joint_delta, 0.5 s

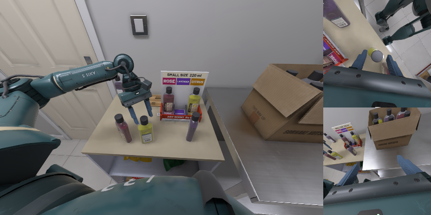R joints 97 132 -53 115 -44 83 -26, 225 -468 409, 74 34 -59, 40 -92 -3, 110. L joints 78 62 -72 115 -69 91 -68, 364 201 179, -22 -34 -91, -85 53 1, 56. Torso joints 374. Base. Head 20 42. Camera 108 28 508, 69 25 -67, 34 -94 0

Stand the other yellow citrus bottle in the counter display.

L482502492501482482494489 B500500500
